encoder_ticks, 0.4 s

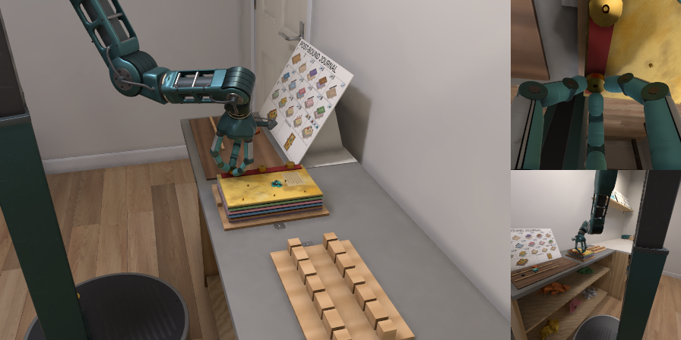R joints 50 19 79 36 -111 91, 345 -252 80, -17 4 -98, -62 -78 8, 16, tips 0 -20 151, 17 10 151, -8 4 147. Torso joints 785. Base. Camera -73 -1148 630, 42 76 -49, 88 -48 0
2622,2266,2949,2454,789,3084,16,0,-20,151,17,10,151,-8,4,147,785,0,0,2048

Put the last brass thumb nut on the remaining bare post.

2622,2266,2950,2454,789,3084,27,0,-28,152,23,14,151,-15,9,149,785,0,0,2048
